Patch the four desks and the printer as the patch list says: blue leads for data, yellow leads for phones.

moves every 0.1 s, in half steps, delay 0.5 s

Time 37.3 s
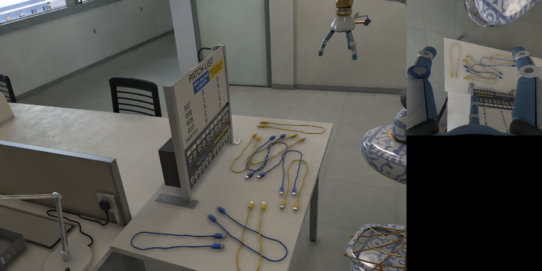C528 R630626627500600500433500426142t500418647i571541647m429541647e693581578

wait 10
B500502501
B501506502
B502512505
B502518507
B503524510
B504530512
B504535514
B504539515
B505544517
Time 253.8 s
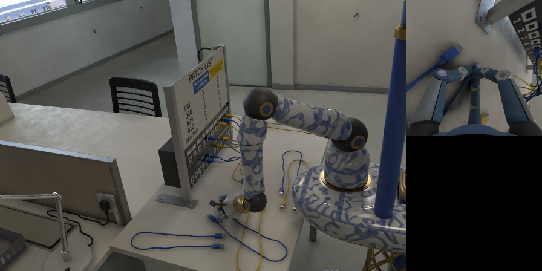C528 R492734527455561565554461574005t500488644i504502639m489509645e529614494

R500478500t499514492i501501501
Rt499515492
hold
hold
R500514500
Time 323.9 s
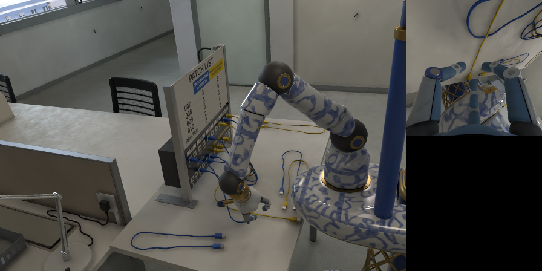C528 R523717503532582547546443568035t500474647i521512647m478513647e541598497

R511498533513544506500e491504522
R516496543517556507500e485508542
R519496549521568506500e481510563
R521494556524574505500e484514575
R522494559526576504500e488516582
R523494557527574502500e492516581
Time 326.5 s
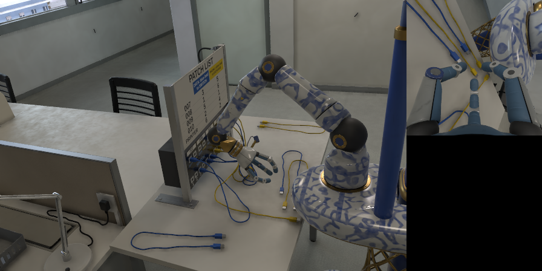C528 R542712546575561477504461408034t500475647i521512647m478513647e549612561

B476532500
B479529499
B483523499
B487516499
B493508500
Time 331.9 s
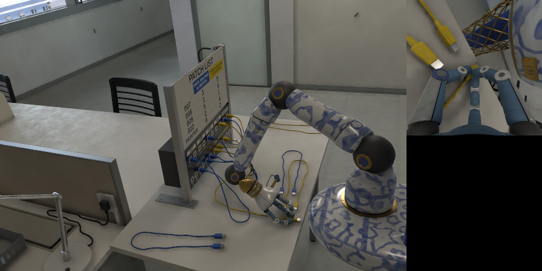C528 R554733508574562473499460408005t500487645i503501640m488509645e554629539

R500478500m515482487
R500492500
hold
Rt499514492i499500499m515482487
R500498500
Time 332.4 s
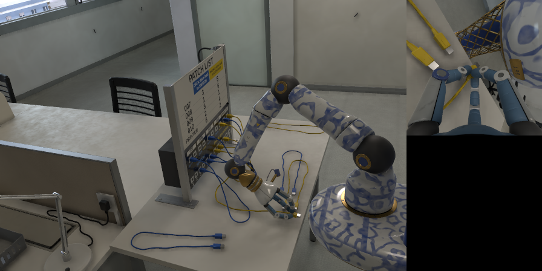C528 R554726508574562473500461408005t500486645i503501640m488508646e556623538

R498484501
R493468504499498498500
R488454513498486493500
R482446526497474489500t499516491m516480485
R478456539498456485500t499518489i496498498m519479482
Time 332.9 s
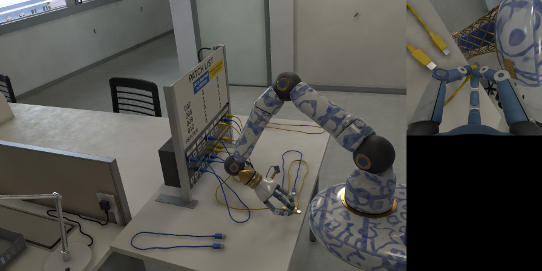C528 R554724508574562473499461408005t500486645i503501641m488508645e557621537

R476470551497440482500t499520487i493497496m521478480
R474478557499434481500t499521486i492496495m522477478e457524470
R476478558502432480500t499521487i493496496e461520470
R479480556506432479500t499520488m522477479e459506454
R476480558508430480500t499519488e458486431
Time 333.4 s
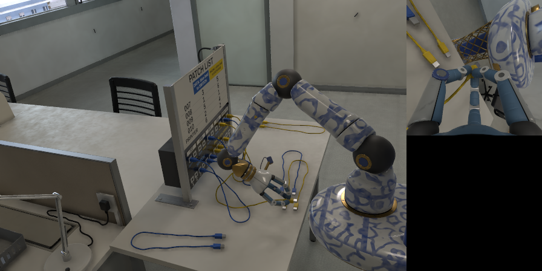C528 R551713512580557482509459409005t500486645i503502641m488508645e556617534

R478480558510430480500e467476429
R480480559512432483500
R480478561512430487500t499520487i494497496m522476478
R482478561514430489500
R482478559512430493500
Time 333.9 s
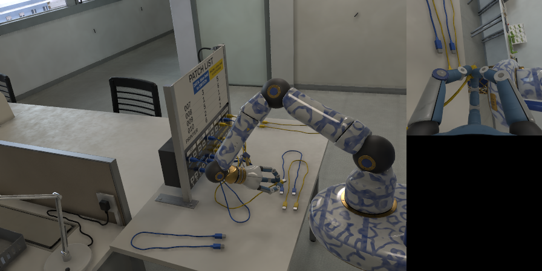C528 R544706529584542534552454428005t500487644i503501641m488508645e546621525

R482478561507432496500t499520488i495498497m522476479
R482478561505432497500e537456503
R483478564502432499500
R484478566498432501500
R484476566494430500500t499520488i496498498
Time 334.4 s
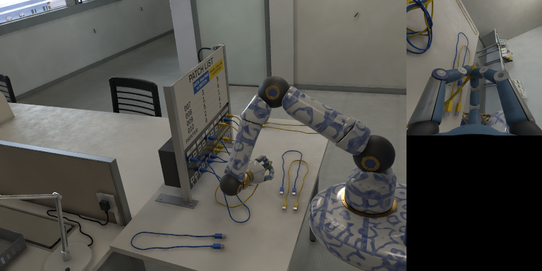C528 R538700546552526582580452465005t500486644i503501641m488508645e542614513

R485476564490432499500t499520487
R483476564487432496500t499520487
R482476566483430493500t499520487m522476478
R484476566482430490500t499520487i497499498m522475478
R484476566483430488500t499520488i497499499
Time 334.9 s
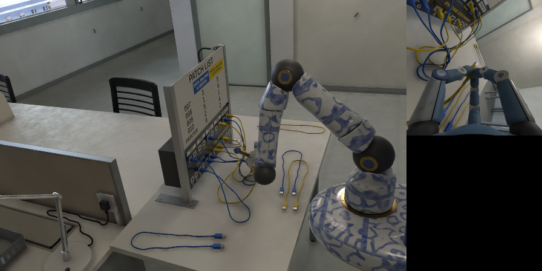C528 R531694564495524597586451517005t500486644i503501641m488508645e553602513

R482478568484432485500t499520488m521475479e600486534
R472486573487436481500t499520488
R458496577491446483500t499520488i498499499
R442512566494466486500t499520487
R437522550495484490500t499520487
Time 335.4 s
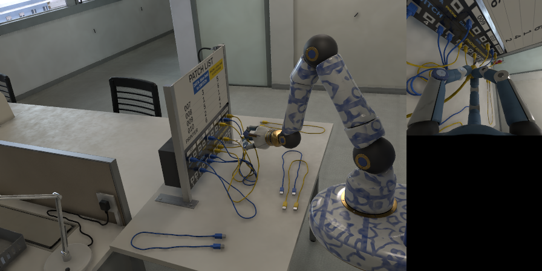C528 R522687582438538568551454572005t500486644i503501641m488508645e583587519

R440522532496494493500t499520488
R453518524497500495500t499520487m521476478
R468514515t498520488i498499500
R481510509t498521487
Rt498515492i504502503m516481486
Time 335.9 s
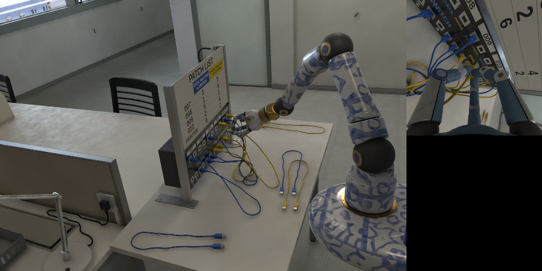C528 R510687597423551537514456589005t500486644i503501641m488507645e594592532

Rt498514492m514482487
Rt498515492m516481486
R500500500t499516491i490495492m518482486
Rt499509496i496498497m510488493
Rt499509496i501501500m509487493
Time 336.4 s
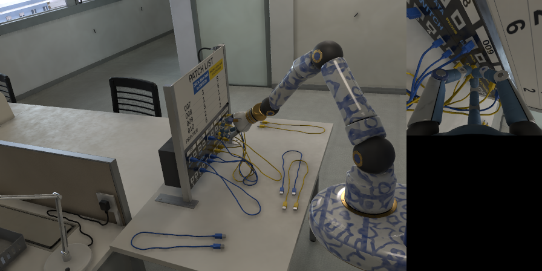C528 R500692601424554535512458590005t500486644i503501641m488507645e589599538

R498500501t499511494i501501500m512485490
Rt499514492i498499498m514484488
R495498503t499513493i494497496m514485489
Rt499509496i502501502m509488493
R496500501t499511494i500500501m511486491
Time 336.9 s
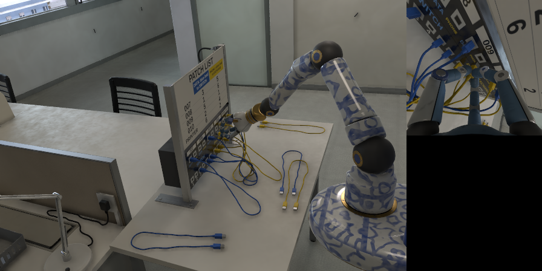C528 R500692601424554536512458590006t500486645i503501641m488508645e589600538

R496500501t499513493i497498498m514484489
Rt499515492i494497496m515484488
Rt499514492
Rt499514492
Rt499514492i496497497m515483488
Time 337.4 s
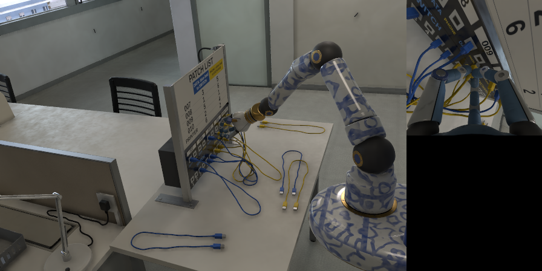C528 R499691602424554536512458590006t500486645i504502641m488508645e588600539

hold
R496500501499500498500
R489500501497500495500
R489500503497500495500
R491500503
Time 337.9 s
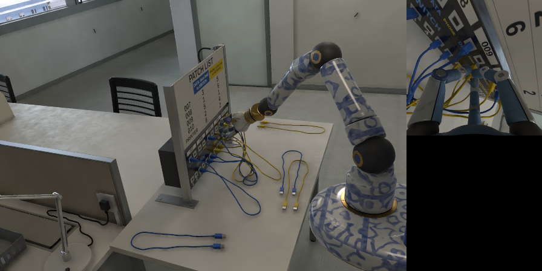C528 R499691602424554536512458590005t500486645i503501640m488508645e588600539

R492500506
R490498505
R491498503t499515492i497497497
R493500502
R495500503
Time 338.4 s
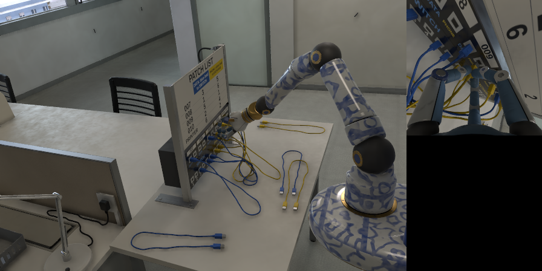C528 R497692602425557535511459590005t500486645i503501640m488508645e588601540

Rt499516491i496496497m516483487
Rt499518490i494495496m519481485
Rt499520488i492494494m521480482
R498500501t499521487i491493492m522480480
R493500502t499521487i491493493m522480481
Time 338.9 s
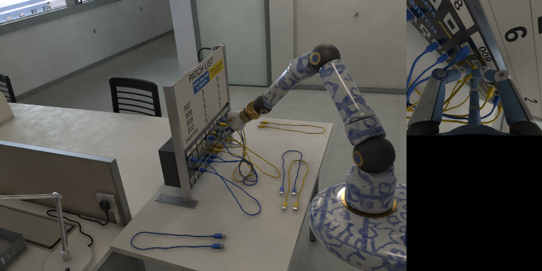C528 R495692603425557535510459590005t500486645i503501640m488508645e587602541

R488500505t499521487
R486502506t499520488
R486502506
Rt499520489m522480481
Rt499520488
R491500502
R489500503t499520488i492493494
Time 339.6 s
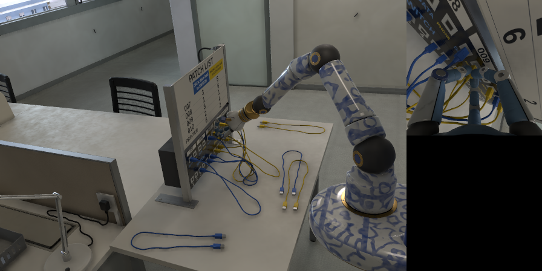C528 R494691604425557535510459590004t500486644i502501639m488507645e587603541

Rt499520488
R491502503t499520488
Rt499520488
Rt499520488i493494494
Rt499520488
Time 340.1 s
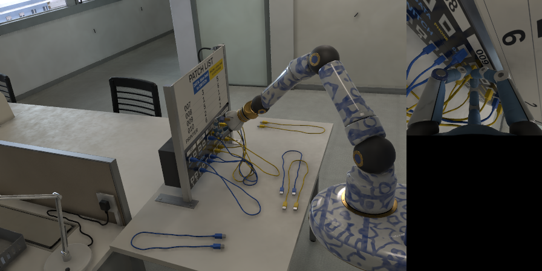C528 R493692604426557535511459590004t500486645i502500639m488507645e587604542

R489502503t499520488
Rt499516491i495495496m518486487
R493502502t500506498i498498499m506494497
R496502501t500499500i501500500m499500500
R498502499t500499500i501501500m499500500
R499500498t500498499i502501500m499501499
R503500497t500498500i503502501m498500500
R507500496t500494500i508505502m495502500
R514496494t500493501i513508505m493503500
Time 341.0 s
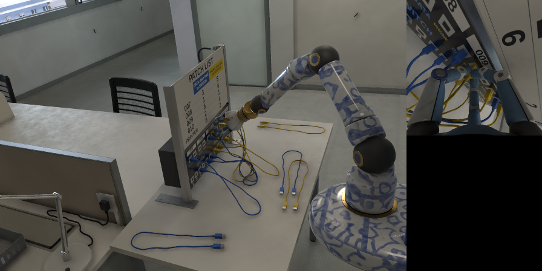C528 R493692605426557535510459590006t500484645i502500639m487507646e587604542

R526492489499500498500i514508506m493503501
R546486480496500493500t500497501i511507505m496502501
R561482472495500490500i507505503
R578478463495498488500t500499501
R589478454495494488500i502502501
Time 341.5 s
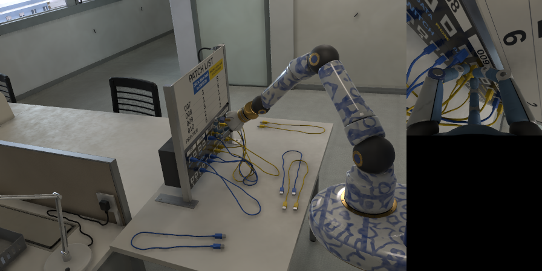C528 R494692604425557535510459590016t500480645i507503640m483510646e587603541

R593492440497486495500
R590512431501476504500
R574528428504476516500i501500500
R561538431505480525500
R556540431505476525500
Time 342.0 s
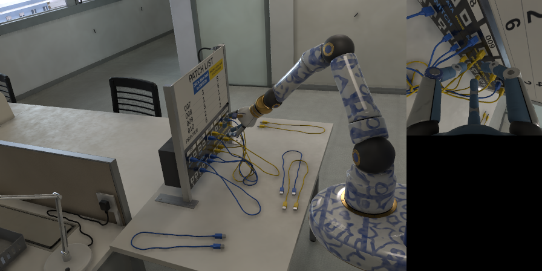C528 R510687597430563532507461592033t500475646i520512646m478512646e596595535

R555540435503464518500
R553538436502450509500
R553538436499436502500
R553538436499426496500
R551540436500418492500
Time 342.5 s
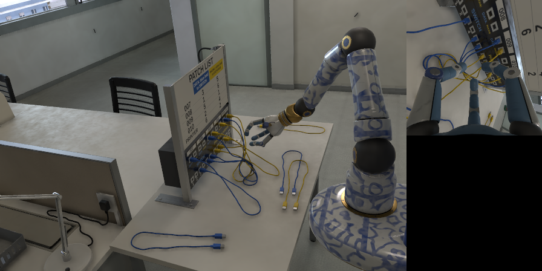C528 R530692579418554521495458590034t500475646i521512646m478512646e609590530

R551540436503414489500
R549540435506412487500
R547542433508412488500e452530527
R542546435507418490500e431526521
R529558444507434492500e409528517
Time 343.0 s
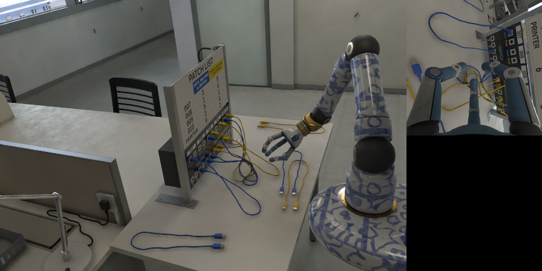C528 R544701560417550476452456576034t500475646i522512646m478512646e617598539

R514568454506454493500e404532513
R505562470506474495500e426532509
R499548483e452526506
R498526493e474514503
R499508498
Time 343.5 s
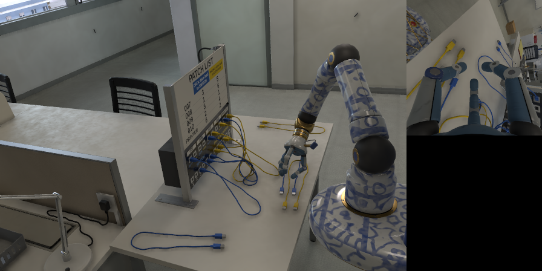C528 R558713542459558430411459518034t500475646i522512646m478512646e605606547

hold
hold
R476512476500492500500t500501500i499500500m502500500
R454524453502486501500t500503499i496498499m505498499
R460530459502490501500t500501500i499500500m501500500
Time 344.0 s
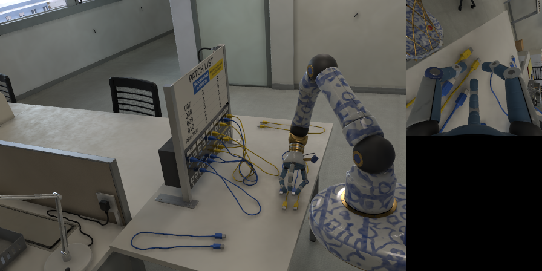C528 R559725536472561426408461503034t500475646i522512646m478512646e588613549

R481528480500496500500t500504499i495497498m504497498
R495522494t500499501i501500501m499500501e479518502
R499516498e480512498
R498508499m498501501
Ri501501500
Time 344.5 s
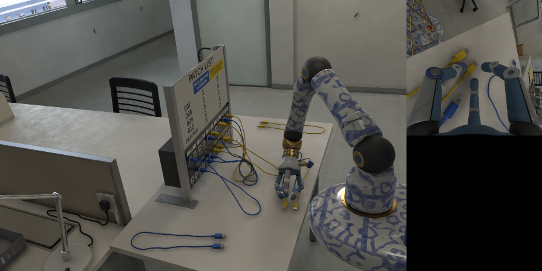C528 R553729529476562425408460496030t500477646i520511646m480512646e584614548

Rt500496502
Rt500495502m497500501
Rt500499502i497499500m500498501
R498504501502500501500t500505501i492496500m506495500
R498506501t500509501i490494500m509494500
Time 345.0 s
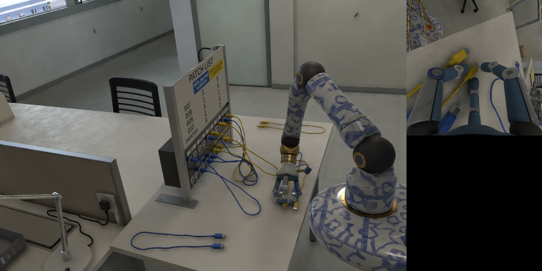C528 R552733528477561424408461496028t500480645i520511647m481512646e579618549

Rt500503499i494496498m506496498
Rt500510494i485491490m515490490
Rt500517489i478487483m524483481
Rt500519488i479488483m524482480
Rt500513493i492495495m517485488
Rt500514492m518485486
R500502500t500516491i492495496m521483484
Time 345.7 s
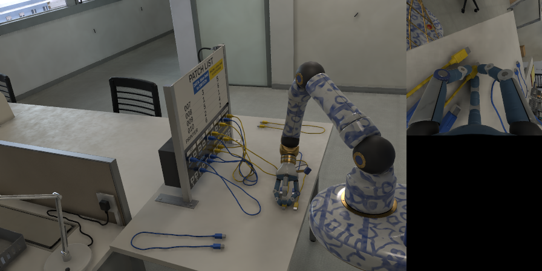C528 R552733528477562425408461496014t500486646i512507646m486510647e578618549

Rt500519489i490494494m523481481
R500504500
hold
Rm523480480
hold
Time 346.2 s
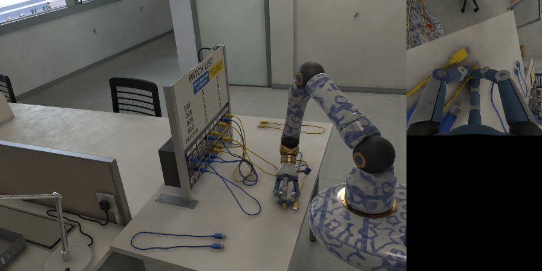C528 R552733528477562425408461496005t500487645i503502639m489509645e579618549

hold
R500498500
R500490500i491494495m522479480
R500476500
R500464500t500514493i498499500m516481486
R501460498t499513493i500500501m515482487
R500464500
R500478500t499514492m515482487
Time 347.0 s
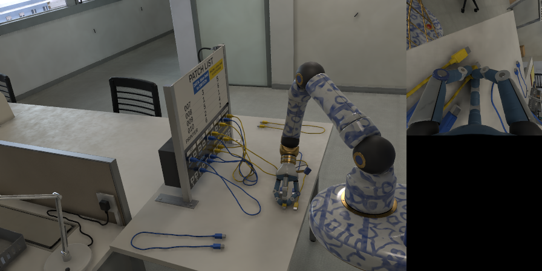C528 R552733528477562425408461496005t500487644i503502639m489509645e579618549

R500492500
hold
hold
R501484502
R502466507500502500500
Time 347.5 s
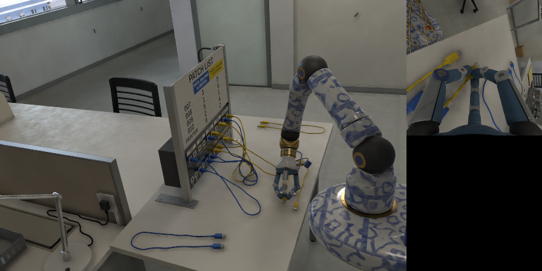C528 R552725528477562425408461496005t500487645i503502640m488508645e579611545

R495450517500510500500t499515492m515481487e520466483
R485440529500522500500e529462481
R471444541498540501500
R458454548498556501500t499516490m516480485
R451458552499564502500t499518489i497498498m519478483
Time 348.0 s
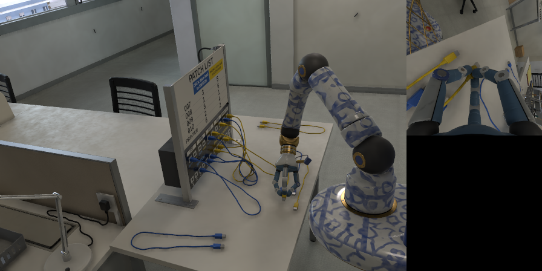C528 R552721528477562425408461496006t500487645i503502641m488508645e580610544

R451460552499564502500t499520487i494496496m521477480
R451460552499564502500t499521486i493496495m522477478
R451462552499564502500t499521486
R449462551499564502500t499520488i494496496m522476479
R450462550499564504500
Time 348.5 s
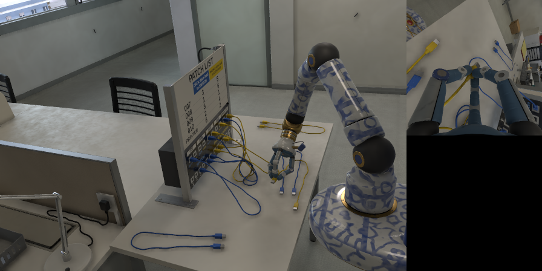C528 R544708538453562436412461527005t500487645i503502641m488508645e586601539

R448460549501566504500
R448462549501564504500
R446462548501564504500
R443464550500564506500t499520488i495497497m521476480
R433474551502558507500
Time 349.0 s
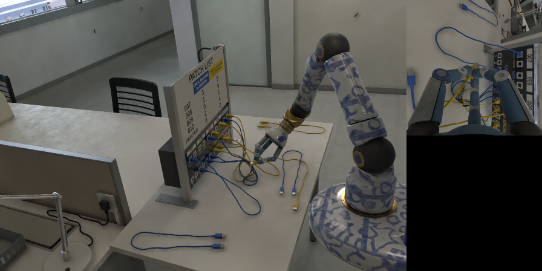C528 R529697554425561473442461571005t500487644i503502640m488508645e590592530

R419488553503548505500
R417508546503530505500t499520487i496497497m521476479
R424522536503514505500
R438524527
R451520519t499520488i497498498
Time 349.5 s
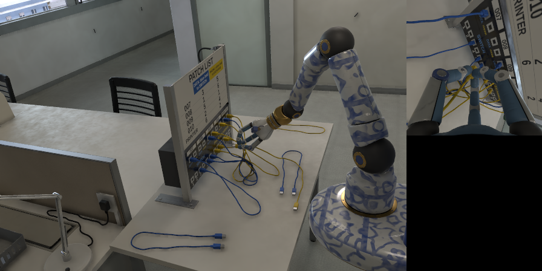C528 R514687569420557519492459591005t500487645i503502640m488508645e589584518

R465514512499500496500
R479508508498500493500
R491502503t499515492i503501502m516480485
Rt499513493i505501503m514481487
Rt499516491m516480486
